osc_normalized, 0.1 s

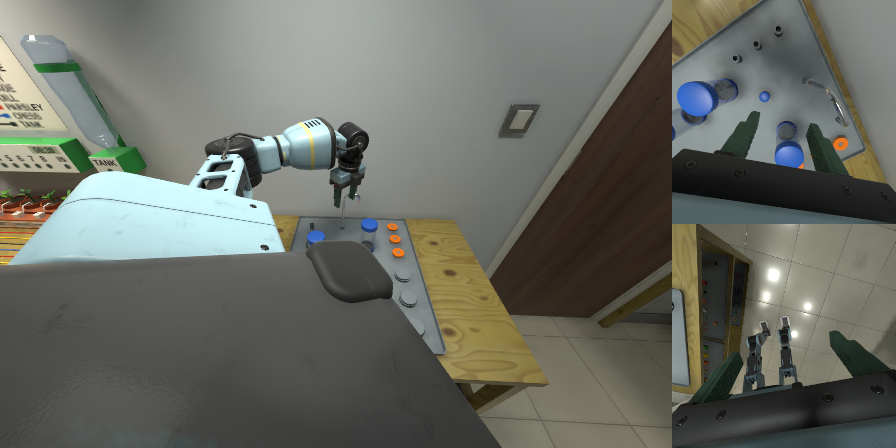R 325 -168 348, 0 0 -100, 0 -100 0, 110. L 400 646 195, -4 10 -99, 94 34 0, 60. Base. Head 66 39. Camera 114 78 609, 32 71 -63, 91 -41 0

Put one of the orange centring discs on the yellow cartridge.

[0.000, 0.000, 0.000, 0.000, 0.000, 0.000, -1.00, 0.111, -0.047, -0.009, 0.007, 0.005, -0.113, -0.10, 0.000, 0.000, 0.000, 0.000, 0.000]
